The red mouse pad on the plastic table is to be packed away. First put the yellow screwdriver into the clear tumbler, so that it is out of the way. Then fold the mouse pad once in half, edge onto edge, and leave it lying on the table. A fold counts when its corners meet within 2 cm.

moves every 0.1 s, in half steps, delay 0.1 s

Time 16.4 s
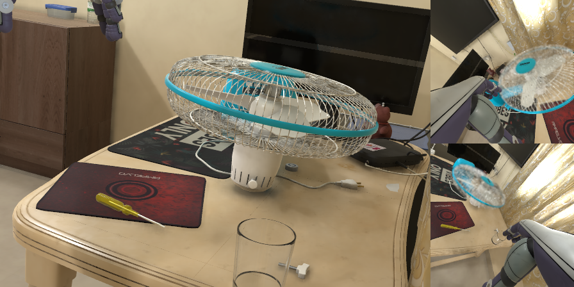C517 R458518402500600500592501540093t515490622i521603619m504605623r487605619l472601598e393530356 L474506518500600501408500460093t515510622i521397619m504395623r487394619l472398598e392475565

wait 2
Ri501500500r500493502l500498501
Ri502500500m501500500r500464501l501481507
Rm502500500r501442485l504457503
Rm502500500r503439464l509440482
Ri501500500r504461462l509452467
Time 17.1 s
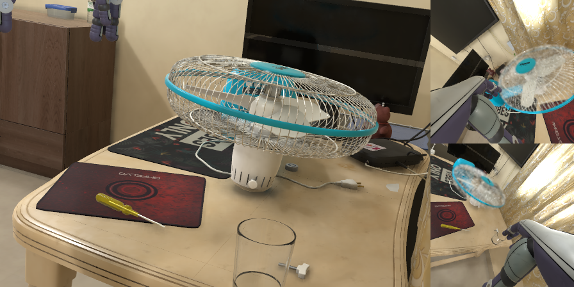C517 R458518402500600500592501540093t515490622i523603619m505605623r487570620l473582605e393530356 L474506518500600501408500461093t515510622i521397619m504395623r487394619l472398598e392475564

Rr503484472l507474470
Rl503492484
Rl502498495
Rr500499498l501500498
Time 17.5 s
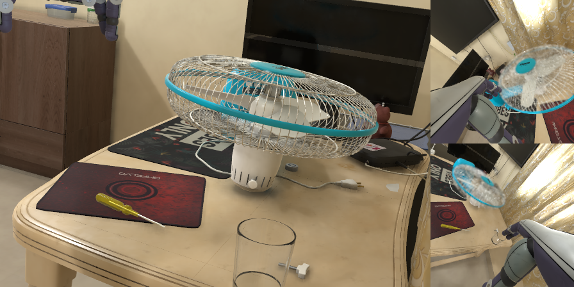C517 R458518402500600500592501540093t515490622i524603619m506605623r491532581l481533573e393530356 L474506518500600501408500461093t515510622i521397619m504395623r487394619l472398598e392475564

R502504504r500500498
R508512508
R514520512500498502500e504510504
R517530518502496502500e508514508 L498498500
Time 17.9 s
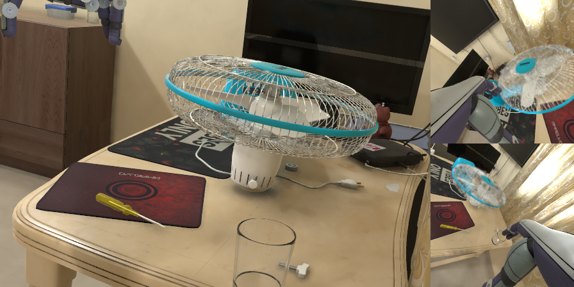C517 R459520403499600499592501540093t515490622i524603619m506605623r491532579l482532571e393530356 L475507518500600501408500460093t515510622i521397619m504395623r487394619l472398598e392475564

R521536523502496502500e504518506
R525544529500494502500e510516510
R527552535500492500500e510520512
R527560543502492500500e510526514
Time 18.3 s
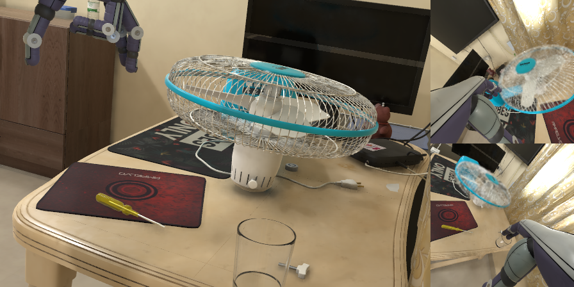C517 R464529408497600500590502544093t515490622i524603619m506605623r491532579l482533571e395533358 L474506518500600501408501461093t515510622i521397619m504395623r487394619l472398598e392475565

R528564549502492502500e512526516
R524568555502490502500e515526518
R520572559502486500500e515528520
R516576566500484500500e515530520
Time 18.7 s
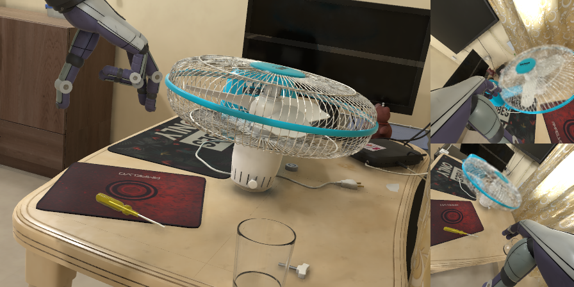C517 R470544420496600501586503551093t515490622i524603619m506605623r491532579l482533571e398538361 L474506518500600501408501460093t515510622i521397619m504395623r487394619l472398598e392475565

R512576572500484498500e517528522
R506574576502484498500e517528524
R500572576502482498500e517528525
R494568576502482498500e515524524
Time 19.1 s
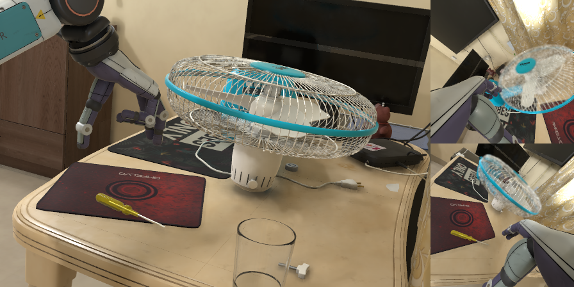C517 R472562436496600500579503561093t515490622i524603619m506605623r491532579l482533571e402544366 L474506518500600501408500460093t515510622i521397619m504395623r487394619l472398598e392475565

R488564574502482496500e515522522
R484560571502482496500e515520522
R482554567500482498500e515516520
R480546559500482498500e513512518
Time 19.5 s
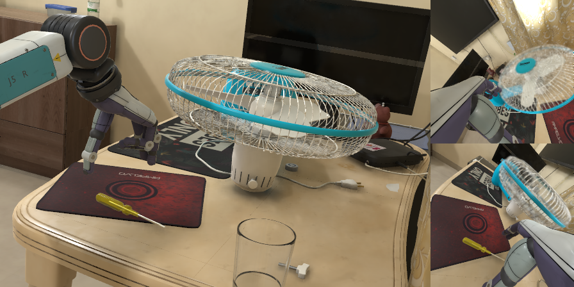C517 R469576452498600500569502572093t515490622i524603619m506605623r491532579l482533571e406549371 L474506518500600501408500460093t515510622i521397619m504395623r487394619l472398598e392475565

R480540551502484496500e508510514
R481534543502488496500e508508512
R483526535502490498500e508506510
R487520526502492500500e506504508
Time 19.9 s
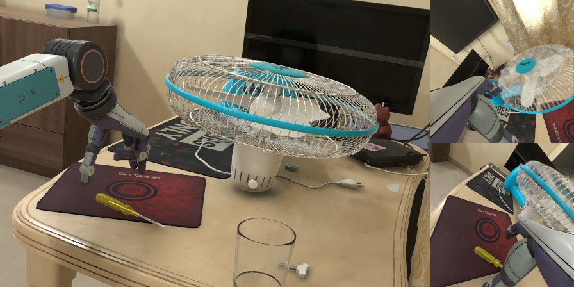C517 R465585463500600499561501579093t515490622i524603619m506605623r491532579l482533571e409551375 L474507518500600501408500460093t515510622i521397619m504395623r487394619l472398598e392475565

R490512516500494500500
hold
hold
R500498500
hold
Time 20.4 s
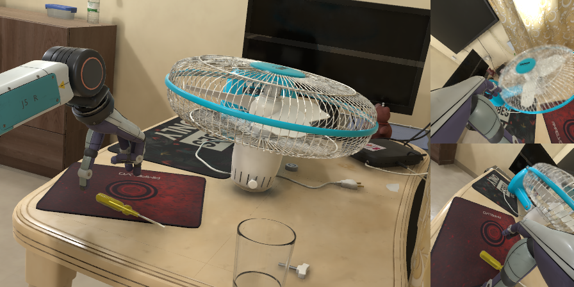C517 R464587466500600500558500581093t515490622i524603619m506605623r491532579l482533571e410552376 L474506518500600501408500461093t515510622i521397619m504395623r487394619l472398598e392475565

hold
Rt500501500m500499500
R500500500
R500502500t500503500i500497501m500497500
R498504500t500504501i500498501r500499499l501500499
R498504500t500509502i500496502m500496501r500499496l501499497
R500504500t500502500i500499500m500498500r500500499l501500500
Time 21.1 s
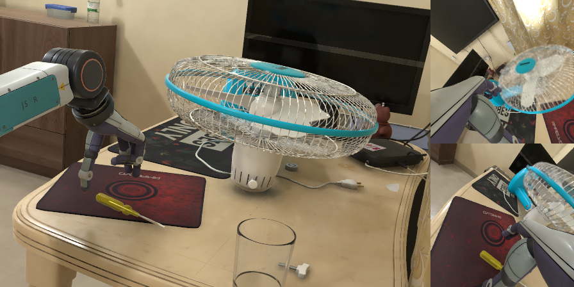C517 R464588466500600500558500581093t515494622i524601620m506602623r492531578l482532570e410552376 L474506518500600501408500461093t515510622i521397619m504395623r487394619l472398598e392475565

R500506500t500502499i500497501m500496500l500500501
R500506500i500496501
R498504500t500502499m500496499
R498504500t500504500i500496501m500496500
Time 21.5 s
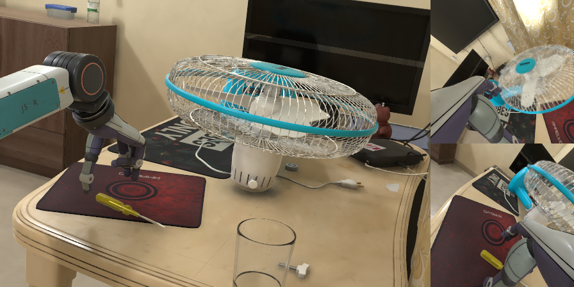C517 R464589466500600500558500581086t515497622i524597621m506598623r492532578l482532570e409553376 L474506518500600501408500461093t515510622i521397619m504395623r487394619l472398598e392475565

R500506500t500505500i500495501m500495500
R500506500t500505500i500493501m500494500
R498504500t500504500i500492501
R500504498t500504500m500495500
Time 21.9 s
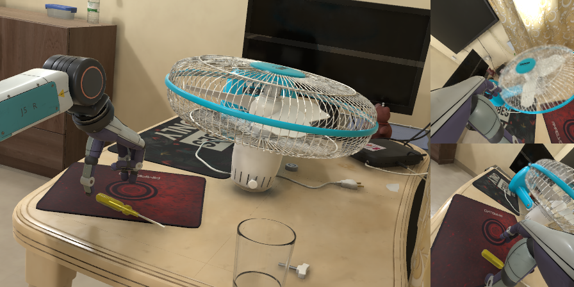C517 R464590466500600500558500581074t515502622i524590622m506592623r492532578l482532570e409553376 L474506518500600501408500460093t515510622i521397619m504395623r487394619l472398598e392475565

R500506498t500506500i500494500m500495500
R500506500t500507500i500496500m500495500
R500504500i500494500m500495500
R500504500t500506500m500495500
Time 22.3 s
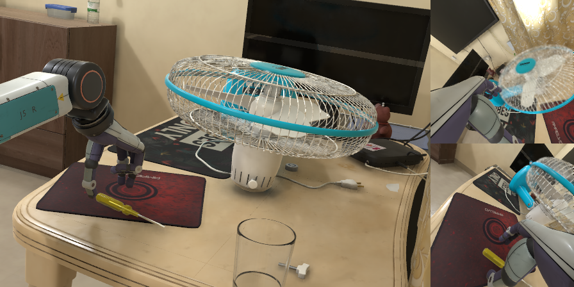C517 R464592466500600500558501581061t515509622i524583623m506586623r492532578l482532570e409553376 L474506518500600501408500460093t515510622i521397619m504395623r487394619l472398598e392475565

R500504500t500508500i500494500m500495500
R500504500m500495500
R498504500t500508500i500495500m500495500
R498506500i500496500m500495500
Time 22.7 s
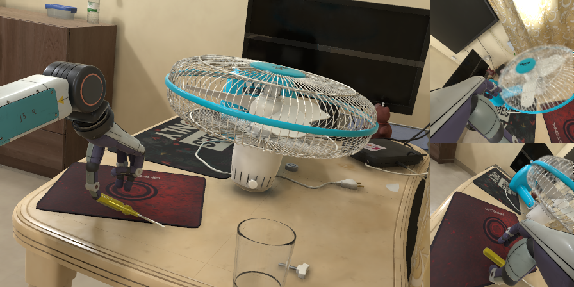C517 R464593466500600500558500581047t515517622i524577623m506580623r492532578l482532570e408554377 L474506518500600501408500460093t515510622i521397619m504395623r487394619l472398598e392475565

R500506500t500506500i500495500m501495500
R500506500i500496500m501495500
R498510500t500499500i500497500m500495500
R498514500t500501500
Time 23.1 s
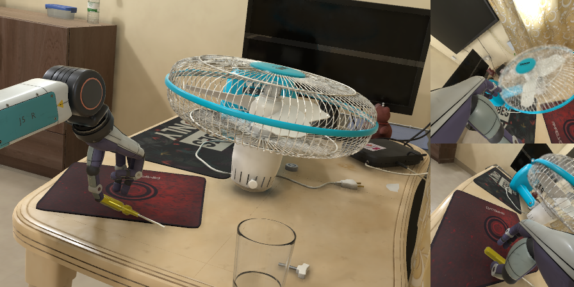C517 R464595466500600500558500581035t515523622i524572623m507574623r492532578l482532570e408554377 L474506518500600501408500460093t515510622i521397619m504395623r487394619l472398598e392475565

R500518500t500503499m500499500
R500520500t500509498i500497500m500497499r500499497l501500498
R500518500t500501500i500499500m500499500r500499500l501500501
R500512498t500503500i500499500m500497500l501500500
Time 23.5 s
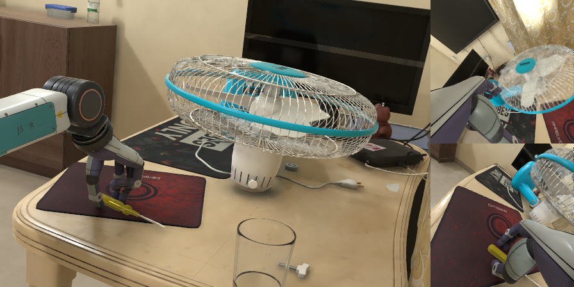C517 R464598466500600500558500581030t515525621i524570623m506571622r492531577l482532569e407556377 L474506518500600501408500460093t515510622i521397619m504395623r487394619l472398598e392475565

R500514498500500500500t500508498i500497499m500495499r500499496l501500497
Rt500509498r500499496l502499496
Rr500499496
Rr500499496l502500496
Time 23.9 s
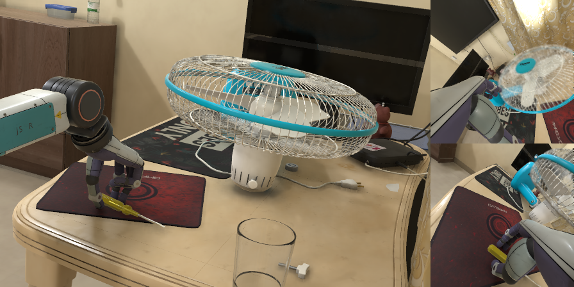C517 R464599466500600500558500581029t516525621i524567622m507570622r492530574l483531566e407556377 L474506518500600501408501461093t515510622i521397619m504395623r487394619l472398598e392475565

Rt500510498i499499500m499494499r500499496l501499496
R500510498t501513497i499498500m499493498r500499496l501499496
R500504498t501514497r500499496l501499496
R500502498t501510497i500497500m500492498r500499496
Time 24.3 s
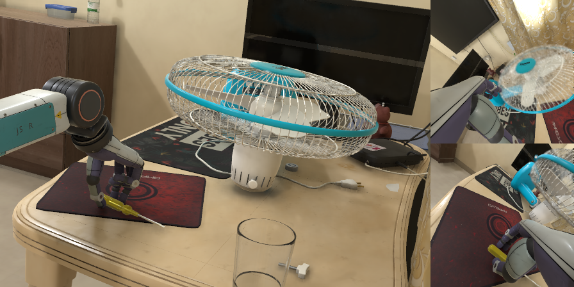C517 R464599466500600500558500582020t516533620i523565622m506570622r492529571l484530562e407556377 L474506518500600501408500461093t515510622i521397619m504395623r487394619l472398598e392475565

R498500496t500506498i500496499m500492498r500499496
Rt500506498i500495499m500495499r500500496l500501499
Rm500495499l500501499
Rr500500497l500501499
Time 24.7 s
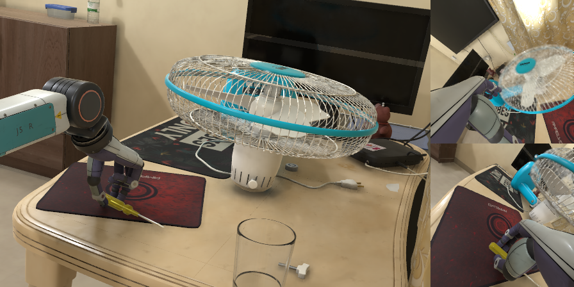C517 R464599466500600500558500581014t516535619i523565622m506564621r492528567l484530558e407556377 L474506518500600501408500460093t515510622i521397619m504395623r487394619l472398598e392475565

Rt500507498i499495499r500500497l500501499
Rm500495499
hold
Rt501508498i500495500r499501498
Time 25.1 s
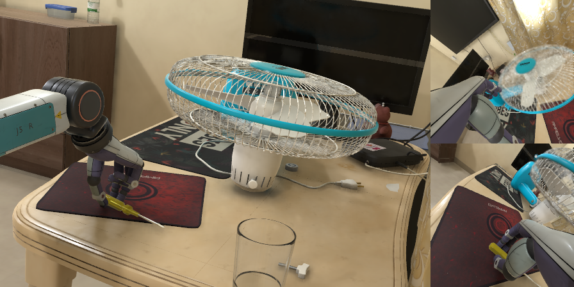C517 R464599466500600500558500581014t516535620i523564622m506564622r492528565l483531557e407556377 L474506518500600501408500461093t515510622i521397619m504395623r487394619l472398598e392475565

R500496500m499495498
R500488500t501509497i500494499m499494498
R498464500t500510496i499493498m500493498
R494430496
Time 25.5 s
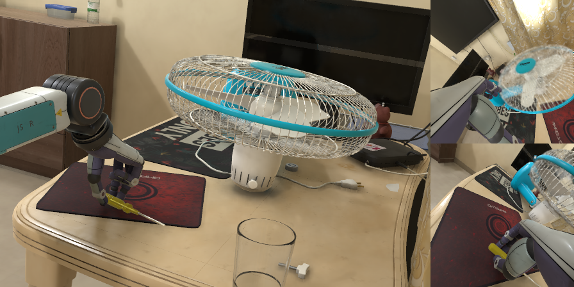C517 R464597466500600500558500581014t516535620i524564623m506563622r492529564l483531556e407555377 L474506518500600501408500461093t515510622i521397619m504395623r487394619l472398598e392475565

R492410494
R490408496
R492422496
R496448496
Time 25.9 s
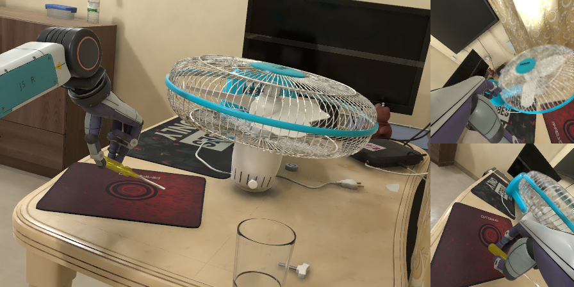C517 R462578465500600500558500581013t516534620i523562622m507562622r492529564l483531556e411548374 L474506518500600501408500460093t515510622i521397619m504395623r487394619l472398598e392475565

R498472498
R498488500
hold
hold
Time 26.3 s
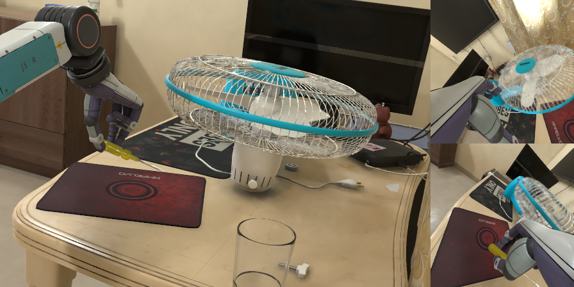C517 R462572464500600500558500581013t516534620i523562622m507562622r492529564l483531556e412546374 L474506518500600501408500461093t515510622i521397619m504395623r487394619l472398598e392475565

hold
R506496496504502502500
R514492490508506502500t502512496m499494498
R525488479516510504500
R535484471522516507500
